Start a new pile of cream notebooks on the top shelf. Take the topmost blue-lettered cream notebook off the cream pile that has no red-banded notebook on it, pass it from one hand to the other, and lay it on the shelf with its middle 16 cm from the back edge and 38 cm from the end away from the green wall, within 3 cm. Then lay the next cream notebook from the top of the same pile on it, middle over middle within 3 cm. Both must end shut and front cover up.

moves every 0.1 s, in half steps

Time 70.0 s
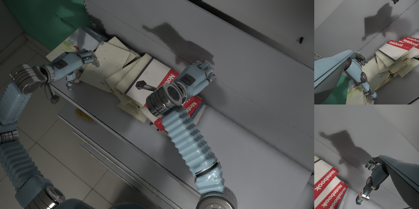C567 R525708357500600500563500578108t516523626i525655627m507655627r489656622l472656603e535681261 L430731379500600500437500422108t516477626i525345627m506345627r489344622l472344603e363739322

R501500498t500501500i500499500m500499500r500499500l500499501 Lt500499500i500501500m500501500r500501500l500501500
R502502494503498500500t500508502i500488500m500488500r500488500l501493503 L498502499503500497500t500492502i500512500m500512500r500512500l500507503
R505506488507494498500t500510502i500488500l500491503 L497504497505502494500t500490502i500512500l500511503
R512510476512490495500t500510500i500488500m500488500r500488500l500489501 L493510499512504489500t500490500i500512500m500512500r500512500l500514501
R519518464519484493500t500512500i500488500m500488500r500488500l500489499 L489516501518504484500t500488500i500512500m500512500r500512500l500512500
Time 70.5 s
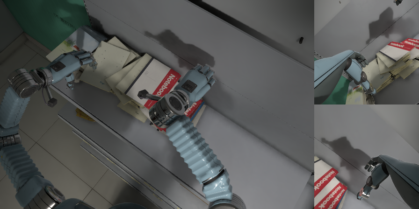C567 R527710354503600507558492581091t516534628i525641627m506641627r489642622l473643607e541682256 L429733380507600507436509424090t516466628i525359627m506359627r489358622l472360607e363745320

R521524455523480491500t500510499i500488500m500488500r500488500l500489499 L484520500521504478500t500490499i500512500m500512500r500512500l500511499
R524526452526478491500t500508499i500488500m500488500r500488500l500489500 L483524502522506477500t500492499i500512500m500512500r500512500l500511500
R523526451526478491500t500507499i500488500m500488500r500488500l500488500 L482526503525506476500t500494499i500512500m500512500r500512500l500512500
R521528453525476489500t500509500i500488500m500488500r500488500l500488500 L481526505525506476500t500491500i500512500m500512500r500512500l500505500
R524530452525476489500t500511500i500495500m500495500r500495500l500495500 L481526505525506476500t500489500i500505500m500505500r500505500l500505500
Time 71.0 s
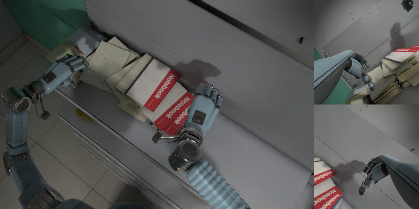C567 R534717342509594533537466586058t516547628i525621627m506621627r489622622l473624606e559691235 L425739382530591528438540433058t516453628i525379627m506379627r489378622l472375606e367770308

R524530452526478491500t500512500i500495500m500495500r500495500l500495500 L481526505523506475500t500489500i500504500m500505500r500504500l500503500
R524528452526478491500t500512499 L482526503523506475500t500492500i500501500m500501500
R526528454526478491500t500501500i500497500 L482528503524506478500t500498500i500505500m500503500
R520526460522480492500t500505500i500494499m500496499 L485526503519504480500t500496500i500501500m500501500
R514522470518486494500i500498500m500499500 L489520504516502484500t500496499
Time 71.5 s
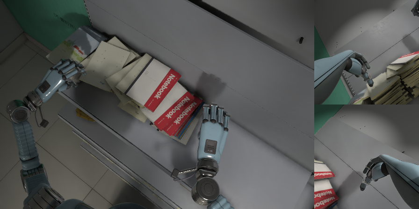C567 R540723331508582556516443581041t516558628i525615627m506616627r489618622l473620606e569706211 L422745383550575544447566447045t516444628i525383627m506382627r489381622l472378606e377788295

R503520481514488496500t500509500i500497500m500498500e512572463 L489514504513502487500
R503518481512488495500t500501500i500503501m500501501e510618472 L489514504510504488500t500497500i500503500m500502500e515510492
R502518478515492497500m500501500e499662479 L492516504513504487500i500499500m501500500e530520492
R505520473521496499500e477694484 L490518502514504486500i500499500m500499500
R507522470523500501500e451704487 L489518504516504484500m500499500
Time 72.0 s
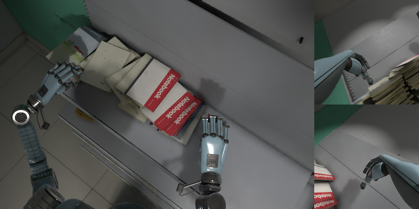C567 R540728325506572569508431572040t516561628i525617628m506617627r489618622l473620606e569740203 L419749385560562551454579459041t516440628i525382627m507382627r489381622l472378606e386794291

R501528467527502502500e413714492 L486522504518504481500t500501500
R494534464534502503500e369718495 L485530506521504478500
R492540460536504504500e344688487 L488542505522506477500
R489540460537504505500e346638476 L490550502522506477500
R486540460539504504500e363592467 L494554501524506478500
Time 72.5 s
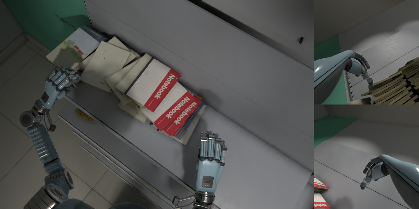C567 R538736315506547588511412546040t516561628i525617628m506617627r489618622l473620606e536790198 L417758386574535558472594479042t516440628i525382627m507382627r489381622l472378606e399798292

R487540463537504505500e383562462 L498556499522504480500
R485540464536502504500 L500548500517504483500
R486538467535502505500 L502532501512504489500
R489530473527502505500 L500516500507502495500
R491520482519500503500
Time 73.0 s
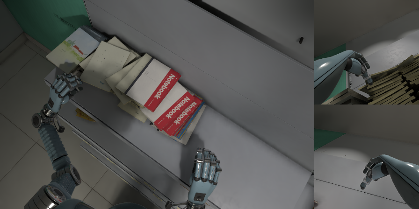C567 R535743307508520598515403519040t516561628i525617628m506617627r489618622l473620606e512800189 L417767386578518559483598492042t516440628i525382627m507382627r489381622l472378606e406798295

R495512491512500502500
hold
L500500500
hold
Li500501500m500501500r500501500l500501500
R500500500 L507500504t500496499i500505500m500505500r500505500l500505500
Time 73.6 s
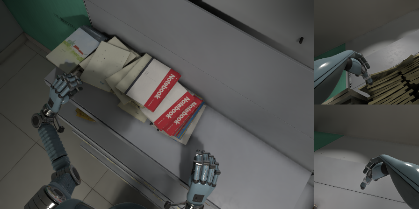C567 R534745306508515599515402514040t516561628i525617628m506617627r489618622l473620606e510801188 L417767386578519559483598492042t516440628i525382627m507382627r489381622l472378606e406798295

L515500510
L526500519t500496499i500505500m500505500r500505500l500505500
L535500527t500495499i500505500m500505500r500505500l500505500
R500500500 L534500525t500495501i500505500m500505500r500505500l500505500
L523500516t500495501i500505500m500505500r500505500l500505500
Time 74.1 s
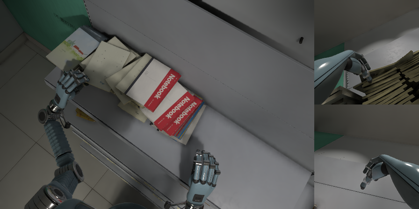C567 R534745306508515598515402514040t516561628i525617628m506617627r489618622l473620606e510801189 L424767392579519559483598492026t516433627i525390627m506390627r489389622l472386606e409797299

L509500508t500495500i500505500m500505500r500505500l500505500
L502498501t500495499i500505500m500505500r500505500l500505500
Li500505500m500505500r500505500l500505500
Li500505500m500505500r500505500l500505500
Li500505500m500501500r500505500l500505500
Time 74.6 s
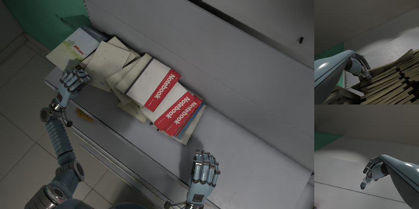C567 R534745306508515599515402514040t516561628i525617628m506617627r489618622l473620606e510801189 L425767393578519559483598492013t517426627i525397627m506396627r489396623l472394606e410796300

Lt499500500i500499500m500499500r500505500l500505500
L500502500t499495500i500499500r499500500l501505500
Lr500499500l501506500
Lt500499500
Lt501495499l500502500
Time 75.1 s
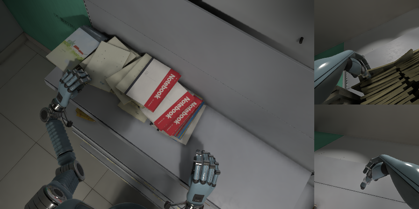C567 R534745306508515599515402514040t516561628i525617628m506617627r489618622l473620606e510801189 L425767393578519559483598492008t516421626i525397628m507396628r489397623l473403606e410796300

Lt500497499i500502499m500501499l500497500
Lt501492497i499505498m500503499r500502499
Lt501489496i499509498m500505499
L494500501t501486494i498510497m500506498r500503499
L489500501
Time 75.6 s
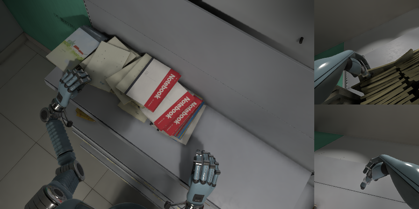C567 R534745306508515599515402514040t516561628i525617628m506617627r489618622l473620606e510801189 L425767393578519559483598492003t516417625i525399627m507397627r489398622l473400606e410796300

L476498504i499510497
L464498506i499510498
L455496507
L452492507498500499500
L459476505501500496500
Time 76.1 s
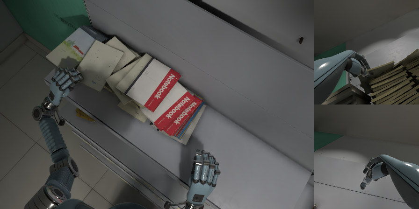C567 R534745306508515599515402514040t516561628i525617628m506617627r489618622l473620606e510801189 L415766394579518559483598492002t516417625i525399627m507397627r489397622l473400606e404794303

L472454500504500493500
L484436494506498487500
L491422492508498484500
L504424485508500484500
L522436477507504485500
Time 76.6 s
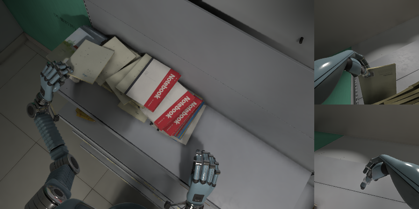C567 R534745306508515599515402514040t516561628i525617628m506617627r489618622l473620606e510801189 L411749393580506560495600497001t516415624i525398628m507398627r489398622l473400606e406793305

L547456466506506489500
L573476456502506494500
L589488449503508497500i498512496r500503499
L593492445501510498500
R500500500500498500500 L594494446501510498500
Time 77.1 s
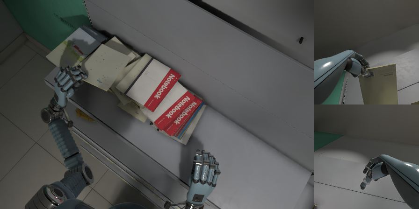C567 R534745306508515598515402514040t516561628i525617628m506617627r489618622l473620606e510801189 L431742381584501554499600499001t516415624i524397628m507398627r489398622l473400606e420798295

L594496446501510498500
L594496446503510500500e534514447
L594494446503510500500e505516441
L592496446501510498500e490514443
L592496446501512498500e485512449
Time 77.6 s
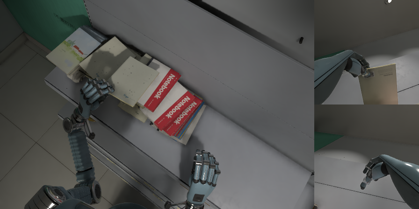C567 R534745306507515599515402514040t516561628i525617628m506617627r489618622l473620606e510800189 L457740366588500547500600500001t516415624i524397628m507398627r489398622l473400606e428802280

R501500498 L593496445500510500500e482510456
L593498445500508500500e481508461
L593502445500506503500e480506465
L594506443t502490496e480504468
L593510442499500504500e482502469
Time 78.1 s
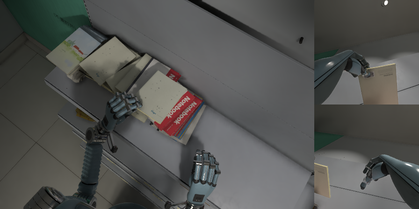C567 R534745306507515599515402514040t516561628i525617628m506617627r489618622l473620606e510800188 L483740350591501542499600499001t516415624i524397628m507398627r489398622l473400606e423804269

L593512442498500506500e485502474
L593514442499498507500e488502480
L593516442499498507500e494500485
L590514442498498506500e501500490
L587514445498498506500e509500492
